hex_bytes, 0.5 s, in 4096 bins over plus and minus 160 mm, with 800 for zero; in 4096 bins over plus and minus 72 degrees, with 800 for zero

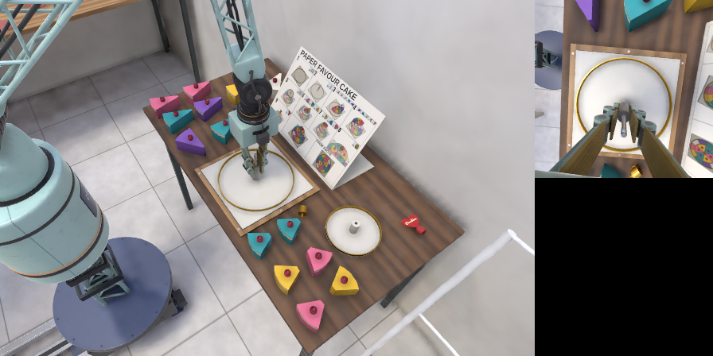R -37 899 708, 0 100 0, 86 0 52, 23. Base. Camera 971, 0 80 60, 100 0 0

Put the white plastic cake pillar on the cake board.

8008008008007FECE8FFB800800800
